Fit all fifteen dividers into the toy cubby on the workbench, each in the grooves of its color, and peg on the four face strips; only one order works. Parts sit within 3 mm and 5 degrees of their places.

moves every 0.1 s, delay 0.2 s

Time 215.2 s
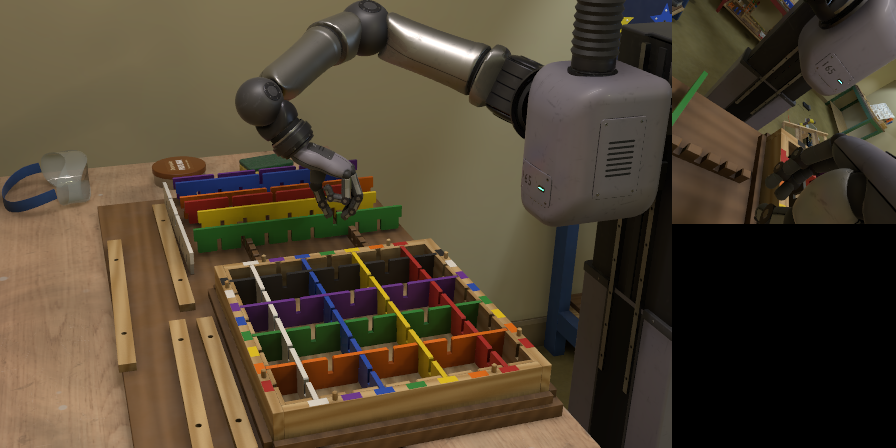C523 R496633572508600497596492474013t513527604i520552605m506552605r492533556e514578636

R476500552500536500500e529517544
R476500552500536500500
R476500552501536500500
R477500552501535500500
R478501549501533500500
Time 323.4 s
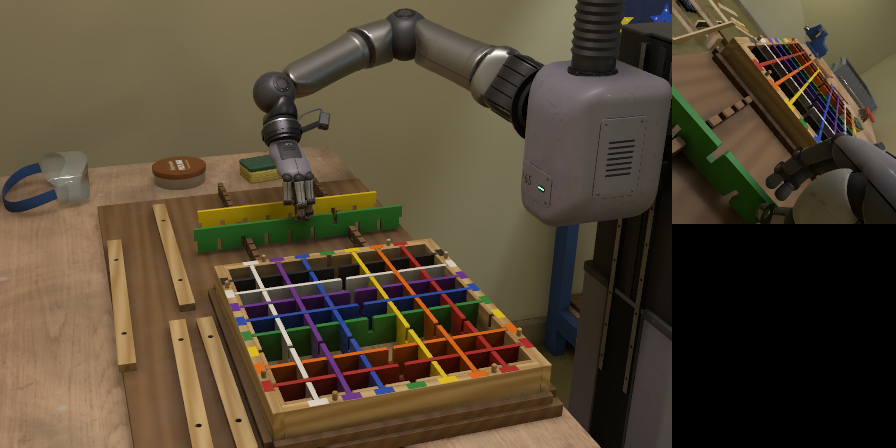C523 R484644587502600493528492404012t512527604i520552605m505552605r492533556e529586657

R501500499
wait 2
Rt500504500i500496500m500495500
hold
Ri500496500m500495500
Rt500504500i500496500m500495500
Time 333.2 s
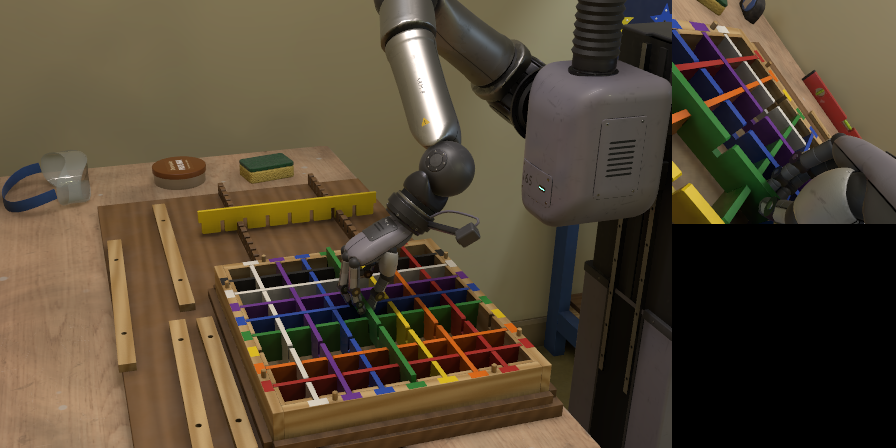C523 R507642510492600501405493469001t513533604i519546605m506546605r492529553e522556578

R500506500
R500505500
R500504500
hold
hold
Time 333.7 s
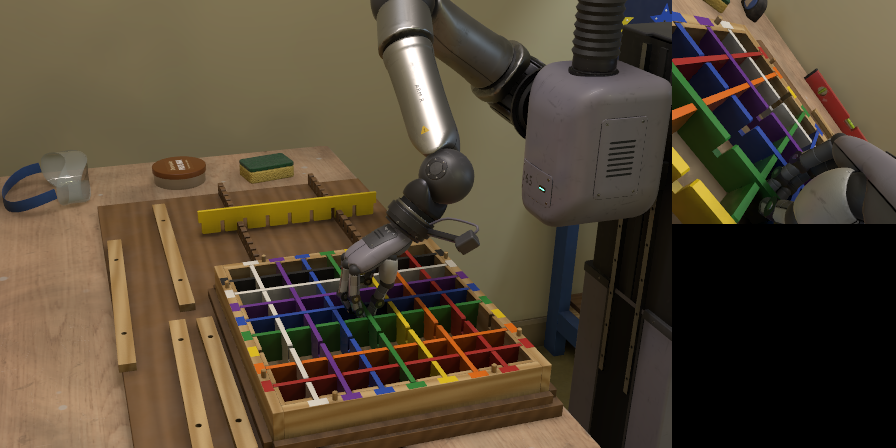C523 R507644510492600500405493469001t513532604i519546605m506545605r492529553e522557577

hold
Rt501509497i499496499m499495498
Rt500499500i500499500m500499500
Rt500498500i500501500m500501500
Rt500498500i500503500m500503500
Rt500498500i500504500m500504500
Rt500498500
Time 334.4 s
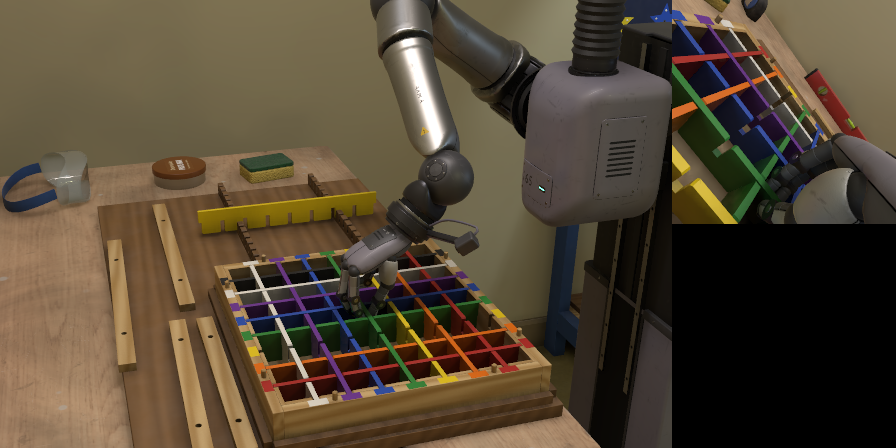C523 R507645510492600500405493469005t513530604i519547605m506547605r492529553e522557577

R501500499
Ri500501500m500502500r500502501
Rm499502500r500503502
hold
R501493500i501501500r499503502
R500481501
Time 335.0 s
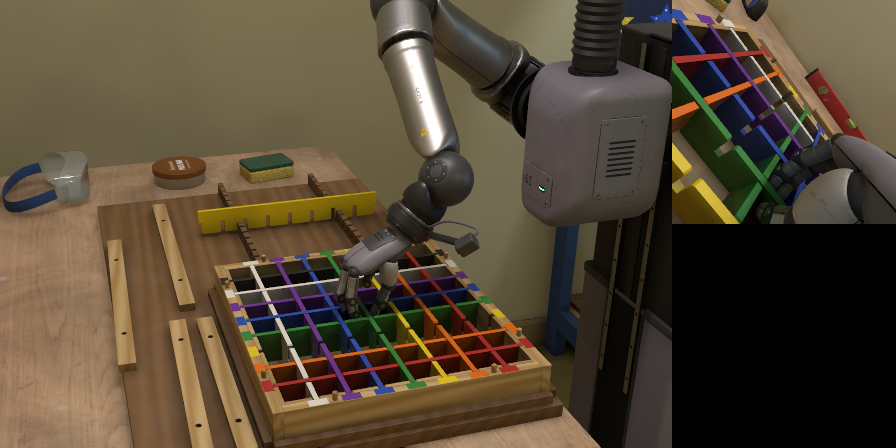C523 R507645509492600500405493469011t513528604i519551605m506551606r492531554e522557577

R498472509501496498500t500499500
R494469523502490496500
R489476541503481493500e489489566
R484486557504474492500e486498585
R481494567504469492500e489507595
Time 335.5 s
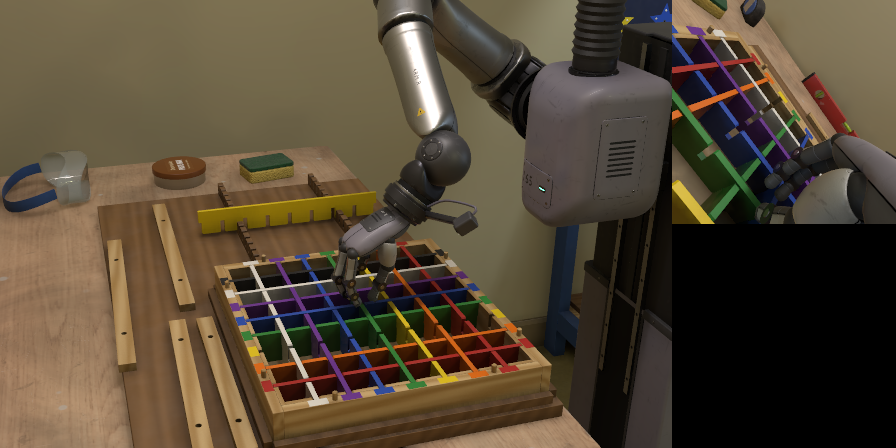C523 R506636514495600501407496463012t513527604i520552605m505552606r491534555e521552589

R481498572504467493500e497515598
R482499572504466495500e505523596
R482500572503465496500e513532593
R482500572502465498500e519542588
R481500573500465499500e525551581
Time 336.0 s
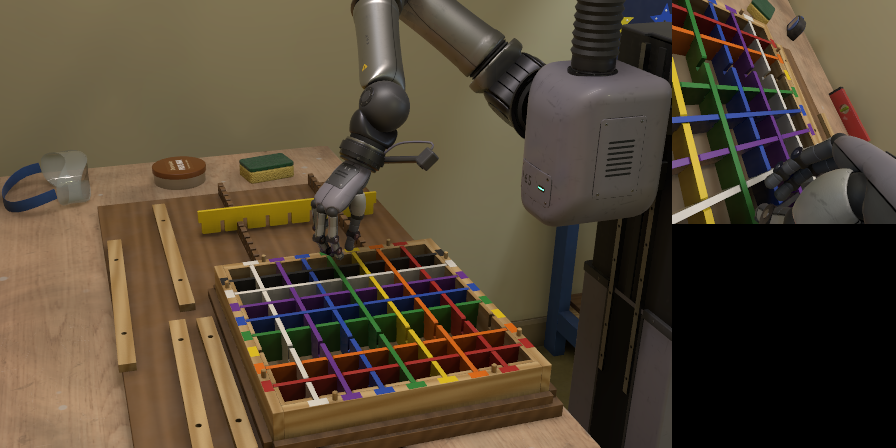C523 R499634543504600507433508426012t513527604i520552605m505552606r491534555e521559629

R482500573499465500500e529556571
R482500573498465501500e531556557
R482500573496464501500
R481499574494464501500
R482500571492466500500
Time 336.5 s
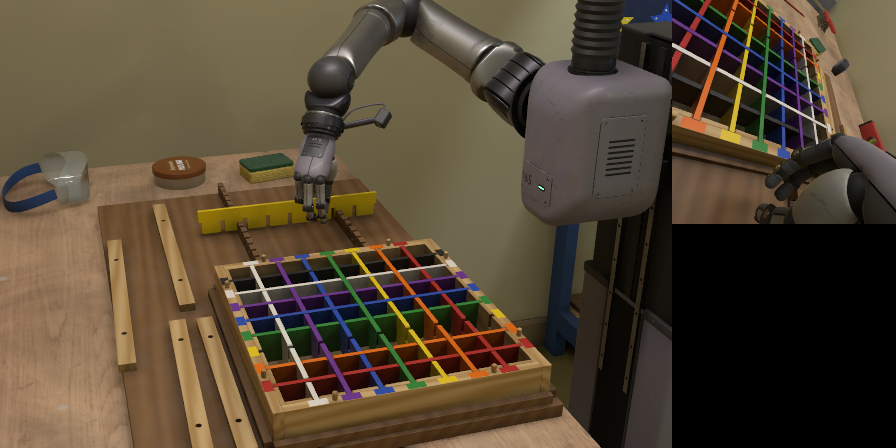C523 R491634574501600507477507403012t513527604i520552605m505552606r491534555e533581658

R483500566491469499500
R486504553492475499500
R490509537494482499500
R494510522497489499500
R497507510
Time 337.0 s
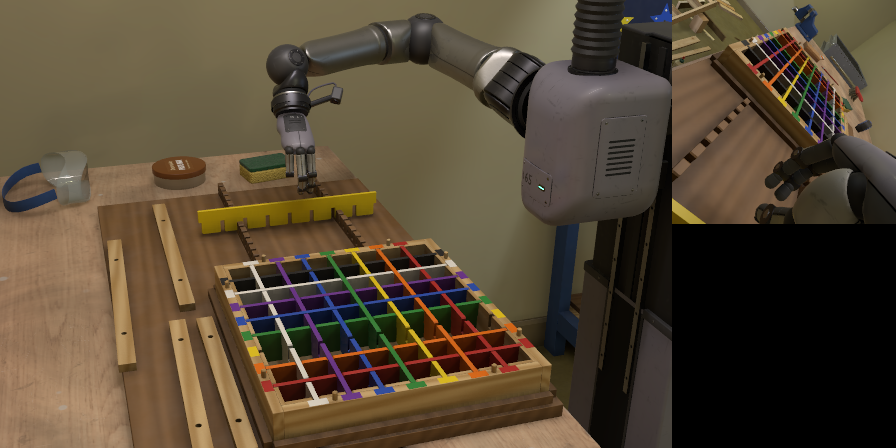C523 R484635601501600494521494402012t513527604i520552605m505552606r491534555e539590664

hold
hold
hold
hold
hold
R501499498
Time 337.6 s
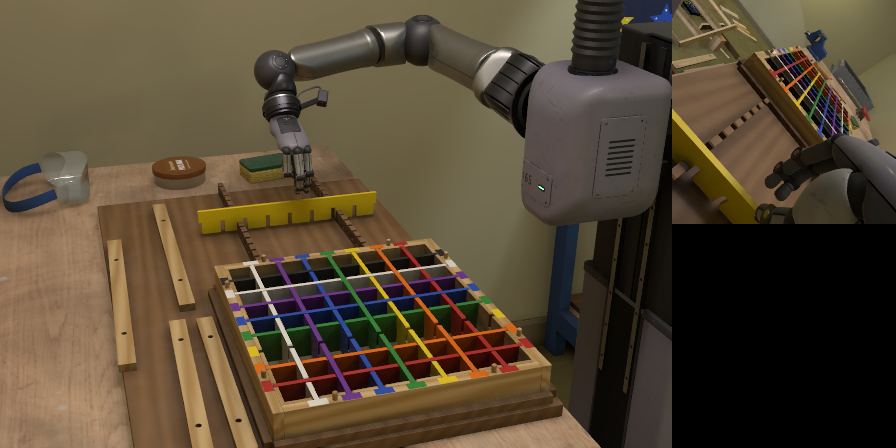C523 R483637605502600493527492404012t513527604i520552605m505552606r491534555e538590663

hold
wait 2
R501508499
R501515499
R501520499
R500518499
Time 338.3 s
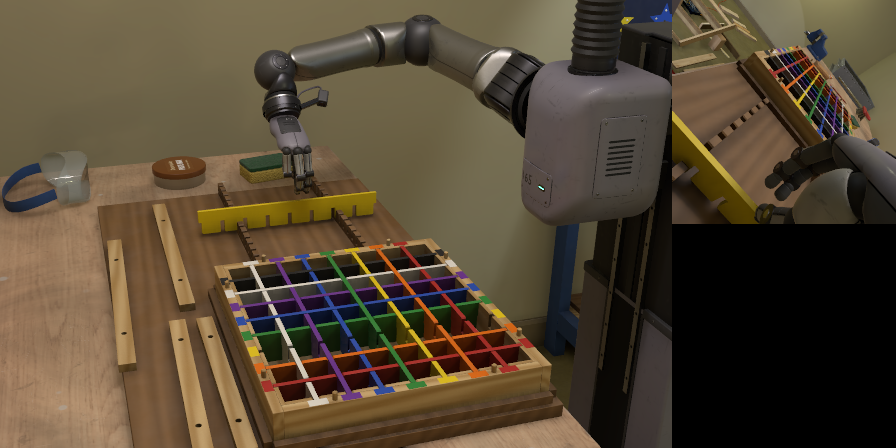C523 R483639605502600493527492404012t513527604i520552605m505552606r491534555e538590663

R500512500
hold
hold
hold
R501499499t500504500i500496500m500495500
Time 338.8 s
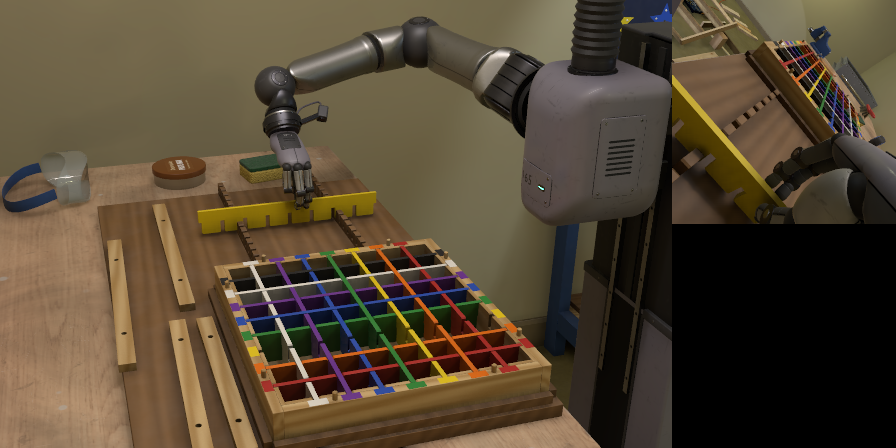C523 R483645605502600493527492404012t513527604i520552605m505552606r491534555e537591663

Ri500495500m500494500
Rt500504500i500494500m500494499
Rt500504500i500494500m500494499
Rt500499500m500499500
Rt501507497i499497498m500496498r500500499
Rt502516494i498495497m499494496r500500497
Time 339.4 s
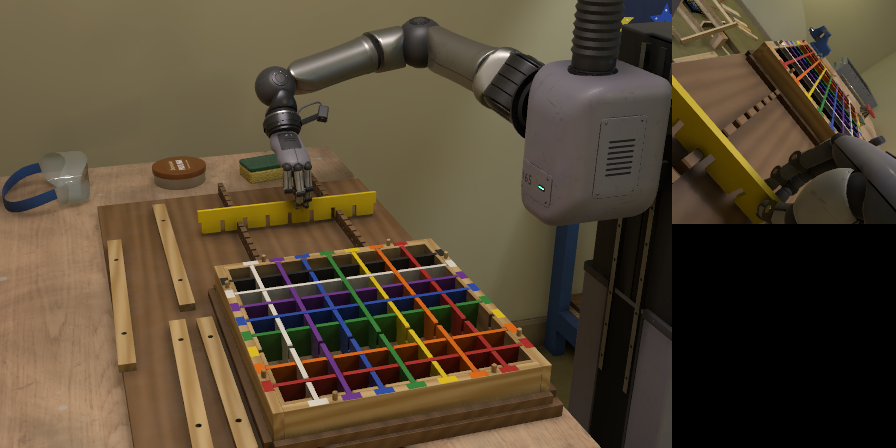C523 R483644605502600493527492404003t513530605i521546606m506546606r491534555e537591663

Rt502521491i497493496m499492495
Rt502519492i498492496
Ri498491496m499491495r500500498
Rt502517493r500500498
Rr500500498
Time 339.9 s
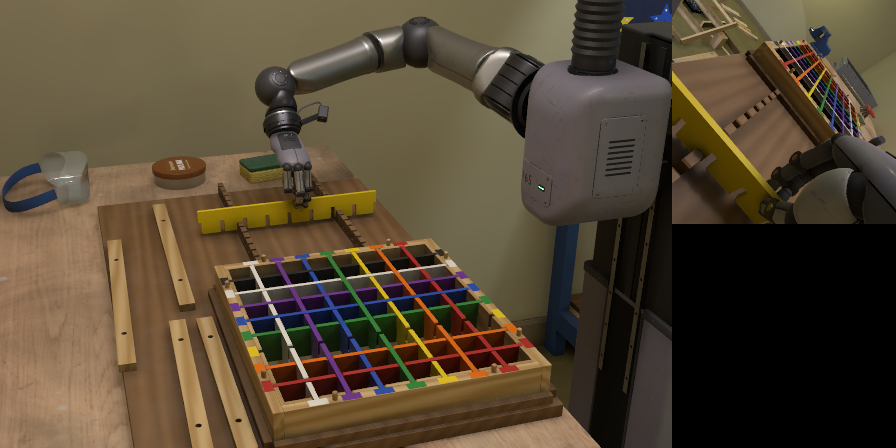C523 R483644605502600493527492404001t513532604i520546605m505546605r491534553e537591663

Rr500500498
hold
Rr500501498
Rr500498501
hold
hold
Rr500498501
Rr501498502
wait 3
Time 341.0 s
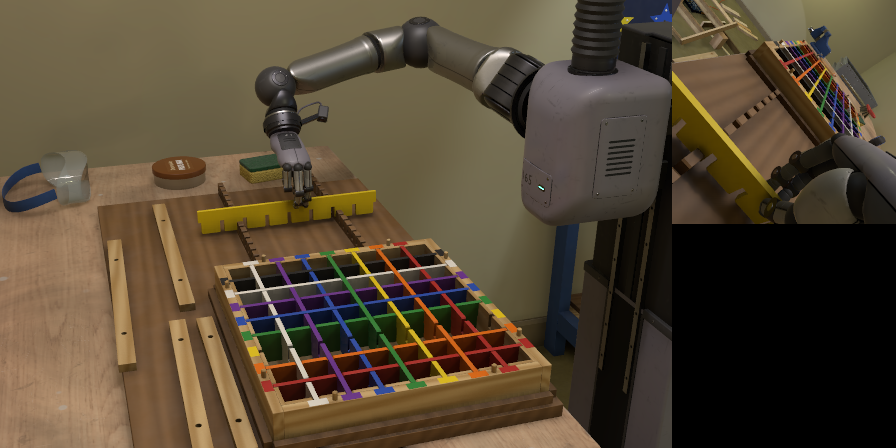C523 R483644605502600493528492404001t512532604i520545605m504545605r492530552e537591663

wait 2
R500487499
R500475499
R500462499
R502457496
R506459484500503500500
R511466467500507500500
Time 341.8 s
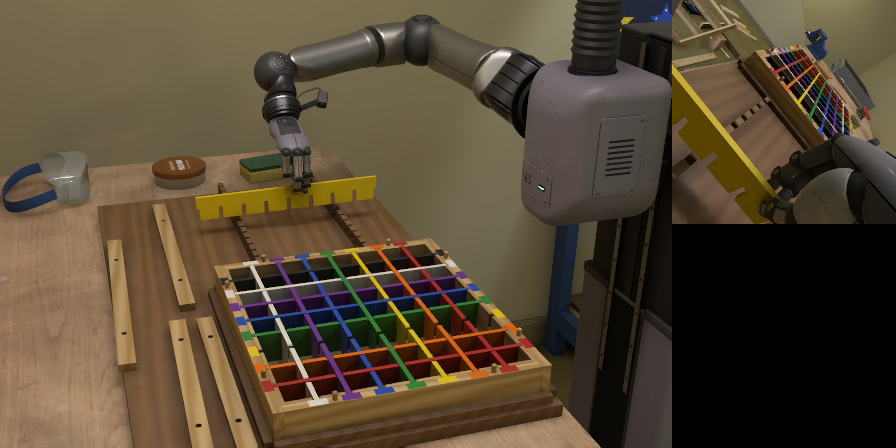C523 R483634605502600493527492404001t512532604i520546605m504545605r492530552e538589663

R517479449500511500500
R521489437500513500500
R523496430500512500500
R524499428499510500500e481481482
R524500427499508500500e477477476
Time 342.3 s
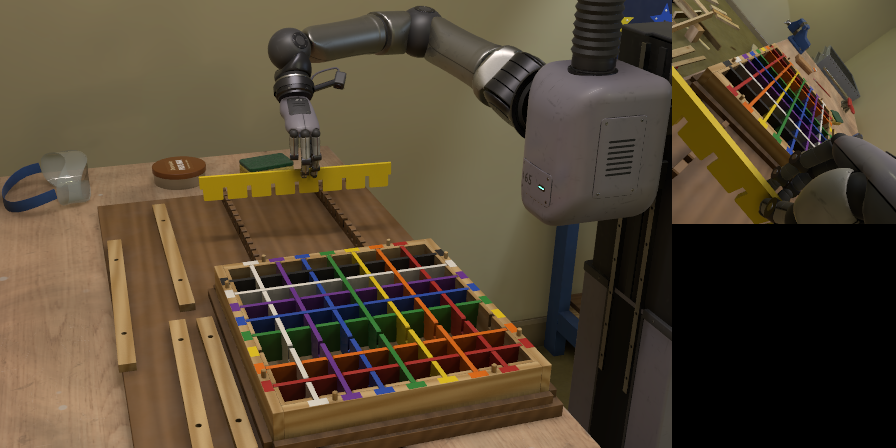C523 R489625585501600493514493401001t512532604i520545605m504545605r492530552e536584661

R524500427499506500500
R524500427499504500500
R524500427
R524500427
R524501427499499500500
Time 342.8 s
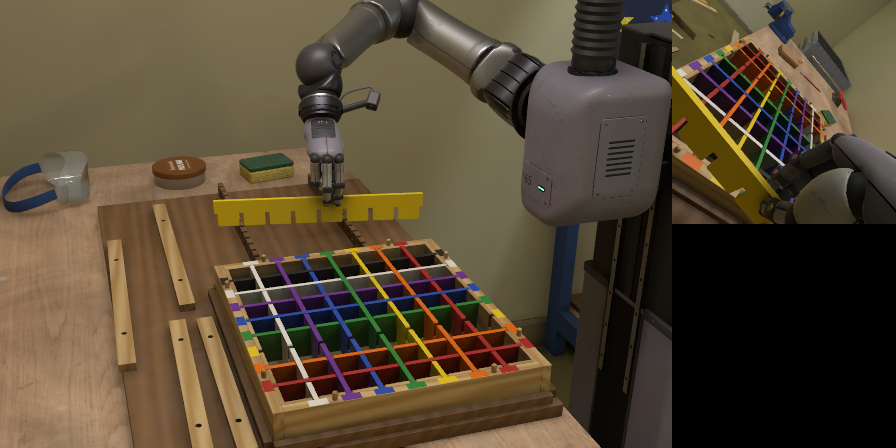C523 R498625554500600493505493400001t512532604i520546605m504545605r492530552e525571647

R524500427499497500500e477477434
R524500426499495500500e480483432
R524500426500492500500e482492430
R524501427500490500500
R523502429499487500500
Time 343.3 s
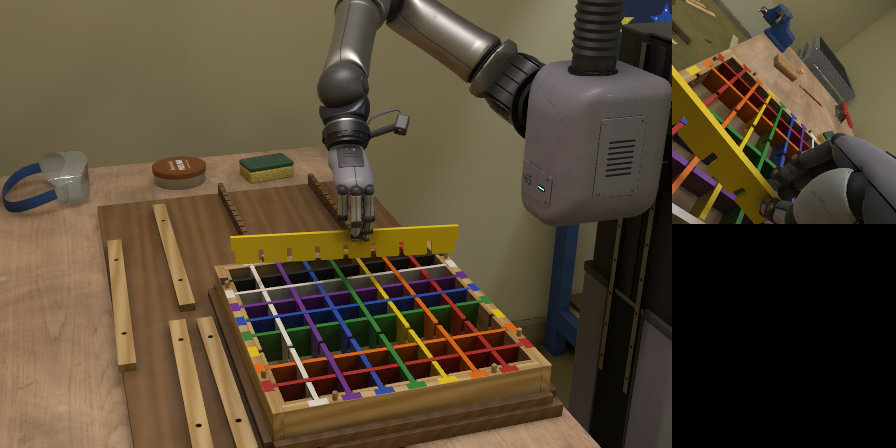C523 R508625524501600493510493401001t512532604i520545605m504545605r492530552e515561619

R522504434499486500500
R517509449499489500500
R512513466499492501500
R506511483
R503506493
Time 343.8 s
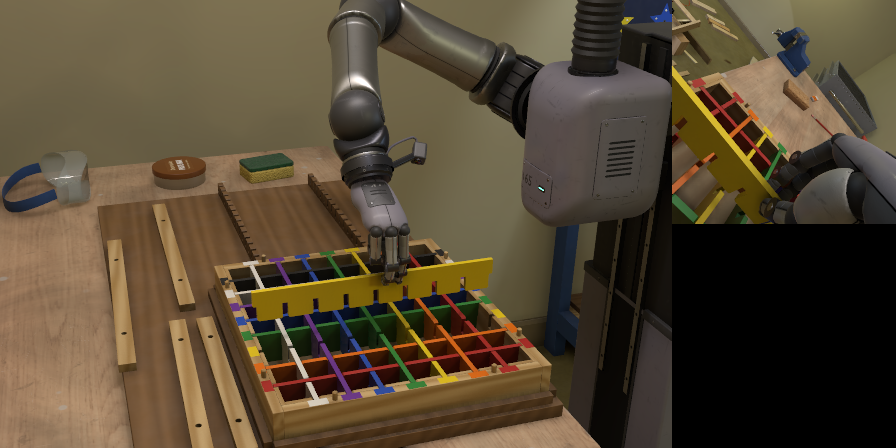C523 R515628499503600493526493404001t512532604i520545605m504545605r492530552e511566595

hold
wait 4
R501499501
hold
R501500501
hold
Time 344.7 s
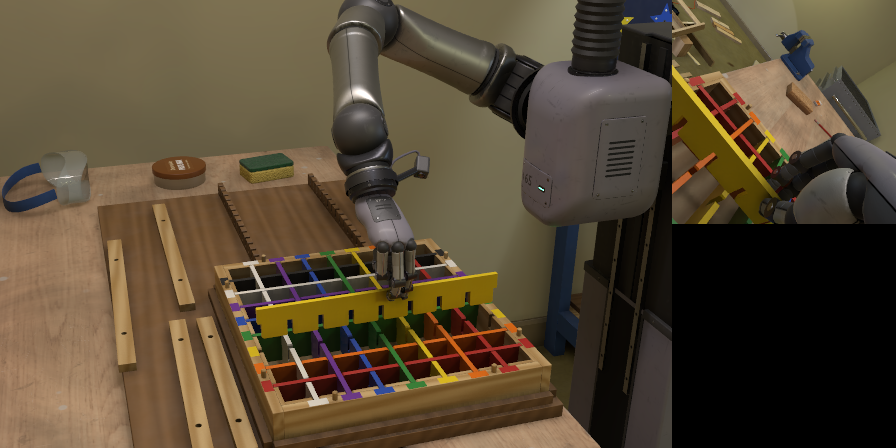C523 R516630497502600492528492404001t512532604i520545605m504545605r492530552e510567593

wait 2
R501503500500499501500
R502507499500498501500
R502511499
R502512499500499501500
R501513500
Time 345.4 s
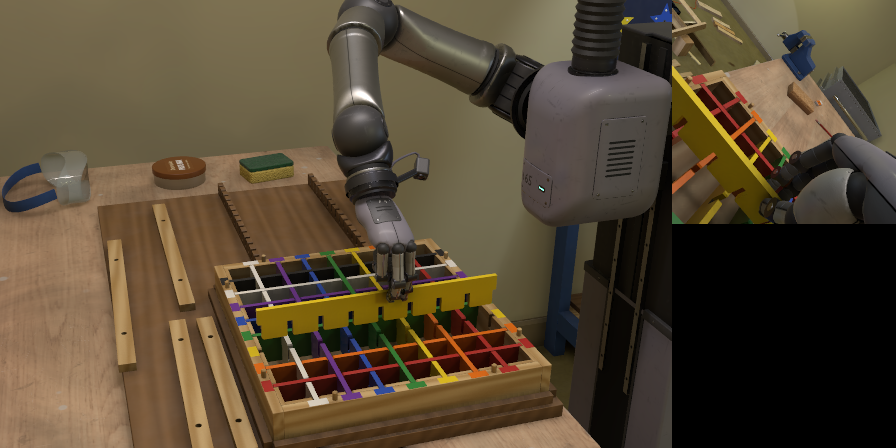C523 R516631497501600492529492405001t512532604i520545605m504545605r492530552e510568593

R501513500
R501510500
hold
hold
hold
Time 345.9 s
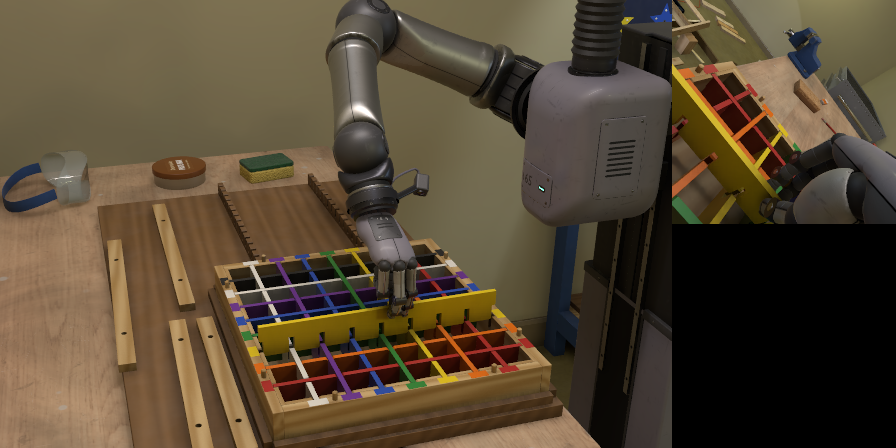C523 R516637497501600492530492405001t512532604i520546605m504545605r492530552e509570592

hold
R501502501
R501504501
R500507501
R500508501
R501507500
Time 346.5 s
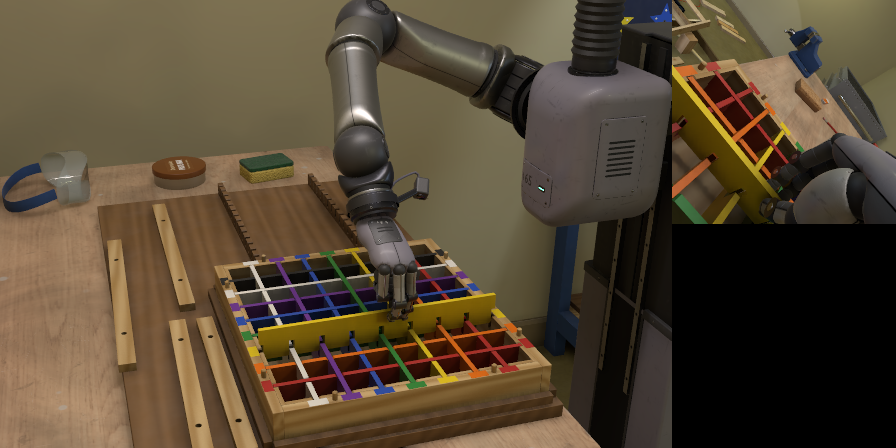C523 R516638498501600492530492405001t512532604i520545605m504545605r492530552e509570592

R502505499
R503503498
R503502498
R502502498
R501501498500500501500
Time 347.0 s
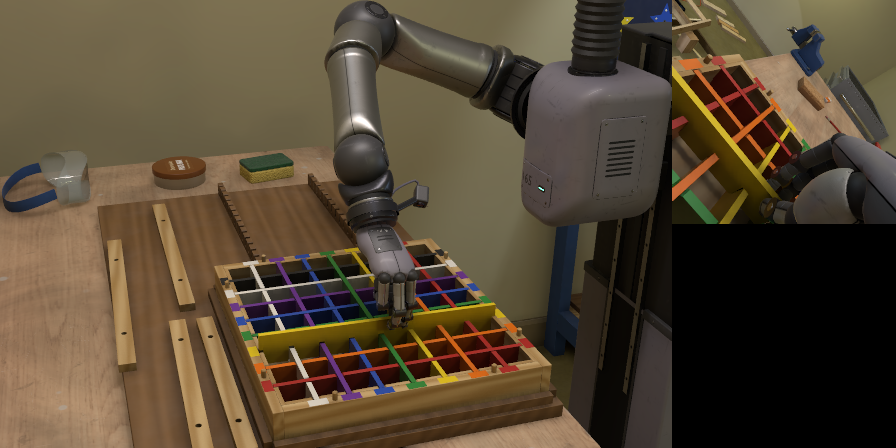C523 R516640497501600492530492405001t512532604i520545605m504545605r492530552e509571591

R500500499
R499500499
R499500500
R499500501
hold
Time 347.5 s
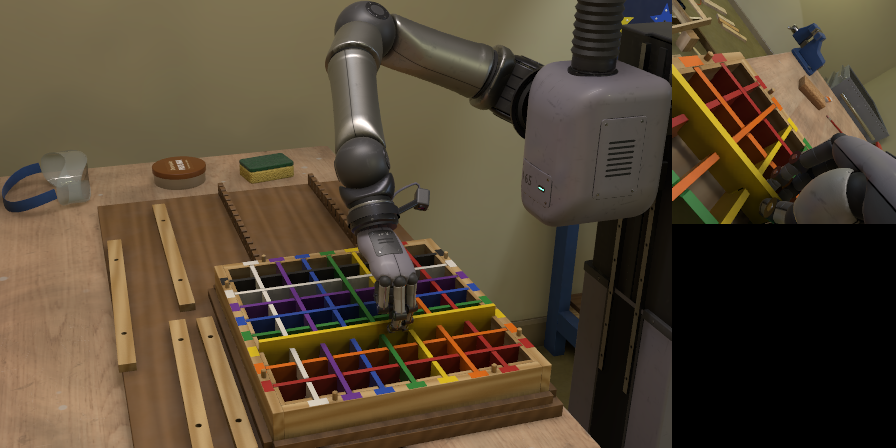C523 R516641497500600492530493405001t512532604i520545605m504545605r492530552e509571590

R500499501500500501500
hold
hold
hold
R501500500
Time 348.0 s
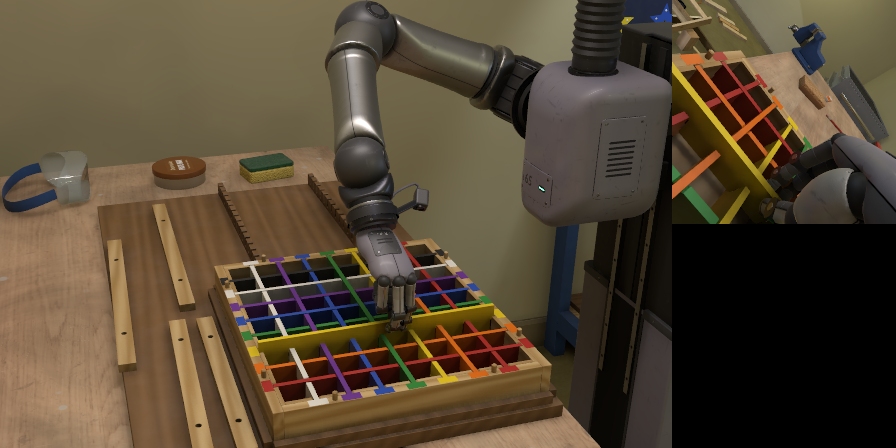C523 R516641497499600492530493405001t512532604i520546605m504545605r492530552e509571591

R502502500
R502505500500500499500
R502506500
R501507499
R501506499
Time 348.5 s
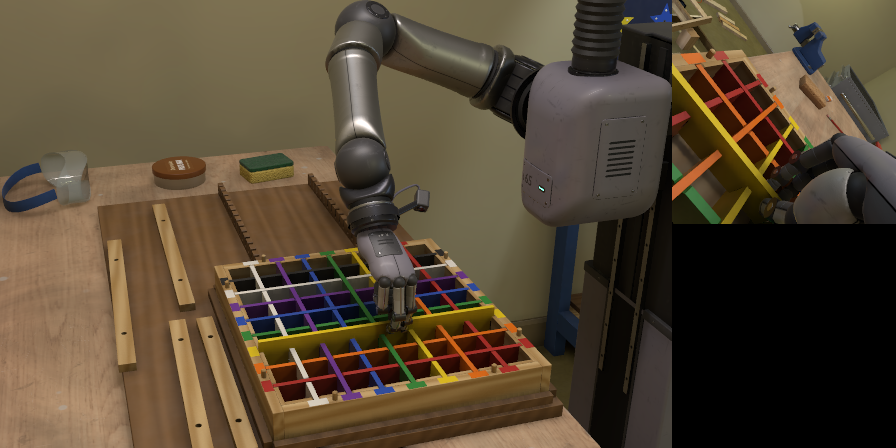C523 R516642497500600492530493405001t512532604i520546605m504545605r492530552e509571590

R501505499
R501504500
R501503500
hold
hold
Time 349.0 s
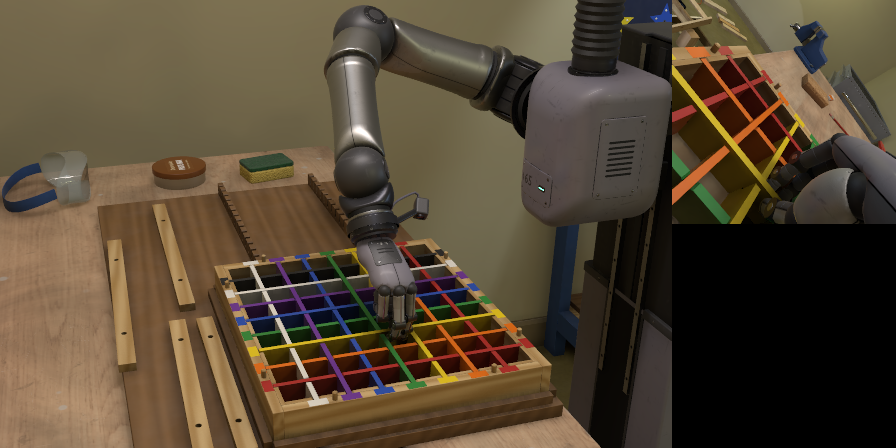C523 R516644497500600492530492405001t512532604i520545605m504545605r492530552e509573590

Rt502513495i499493497m500493496r500499501
Rt500504499i500498499m500498499r500499500
Rt500499500i500501500m500501500r500501500
Rt500498500i500502500m500502500r500501499
Rt500497500i500503500m500503500
Rt500496500i500504500m500504500
Rt500488500i500513500m500513500r500501502
Ri500512500m501512500r500502503
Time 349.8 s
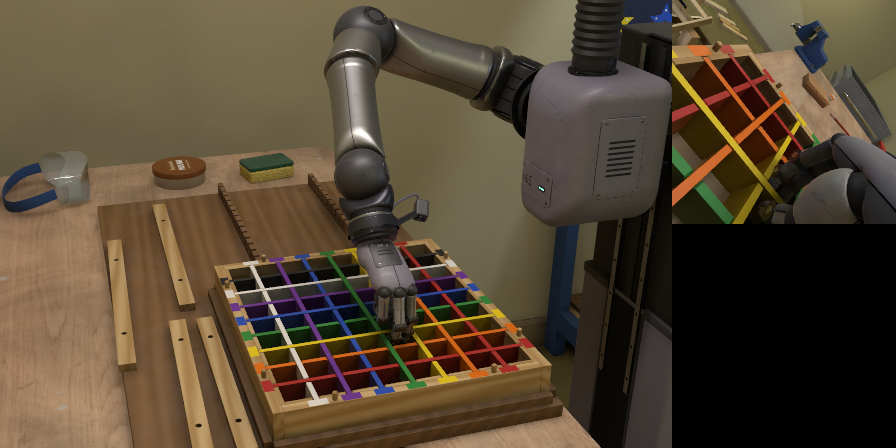C523 R516645497500600492530493405007t512529604i520548605m504548605r492530552e509573590

Rm501509500r499503502
Rm501505500r499502501
Ri500502500m501506501r500502501
Rr500501501
Rm501506501
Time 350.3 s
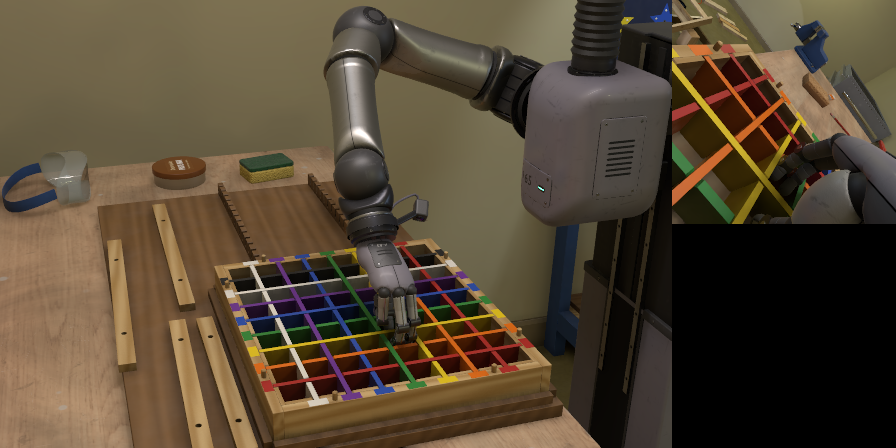C523 R516645498500600492530492405030t512518604i520561605m505558604r492533555e509573590

Rm501507501
R501498499
R501487499m501507501
R501476502m500507502
R496470518498499500500m500502501e498493529
R491471538496498499500m499497500
R485481558495497498500
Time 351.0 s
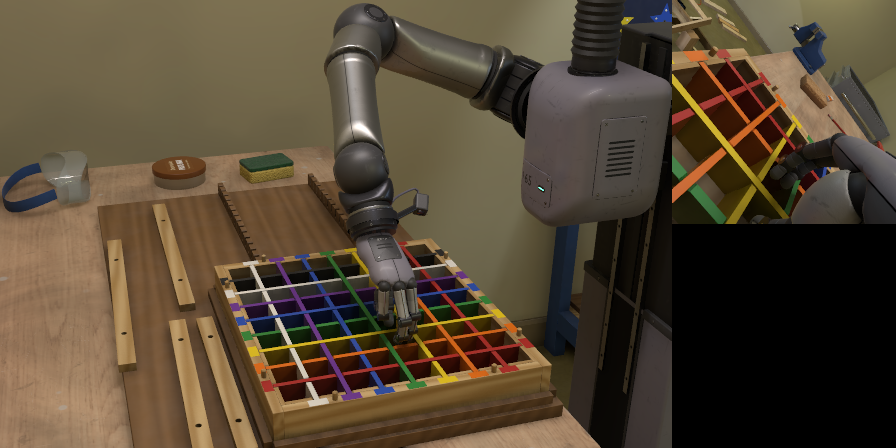C523 R516640498500600492530492405034t512517604i520562605m506566606r492534556e509570593

R480490569494498497500m500497499
R476497573494500497500
R473500573495504498500
R469500571496508498500
R464501568497512498500e526520566
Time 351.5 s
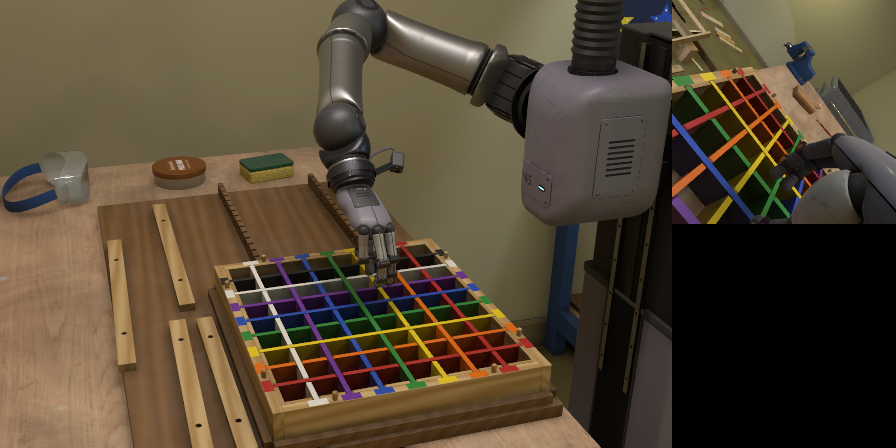C523 R508634523503599484531484406032t512517604i520562605m506562605r492534556e510576625

R458500564499517499500e528519557
R454500561500521499500
R449500556501526499500
R446500552502530499500
R443499546503534499500
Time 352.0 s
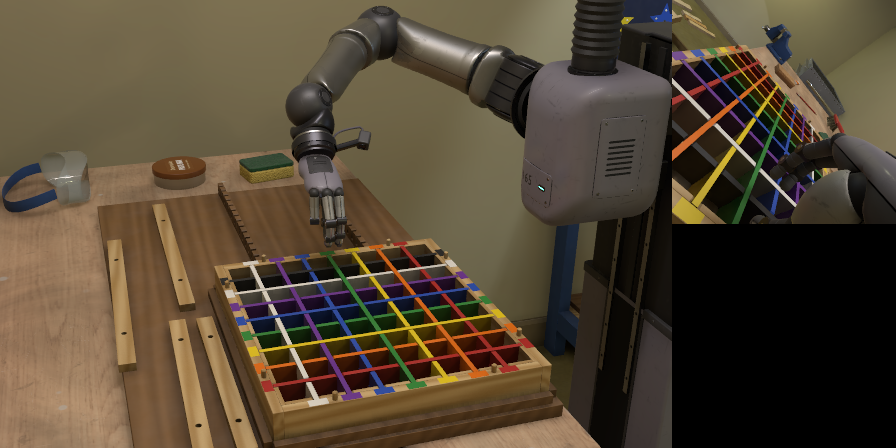C523 R492634551501598479509480403032t512517604i520562605m506562605r492534556e521584649

R442499541504537499500
R442499533505538499500
R444499526505538498500
R446499517505538498500e490478481
R448499510505538497500e485475472
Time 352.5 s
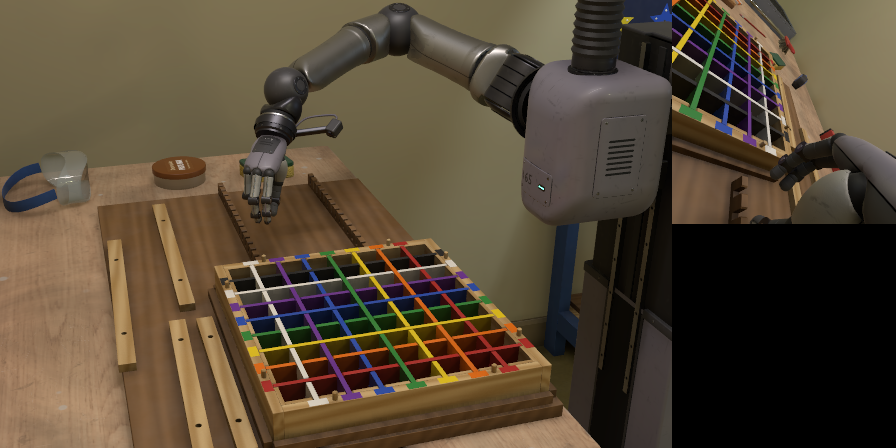C523 R467634571494599486460484410032t512517604i520562605m506562605r492534556e526581652

R450499504505538496500
R451498501505537495500
R453499500505536495500
R456499499504534495500
R466503498503527496500
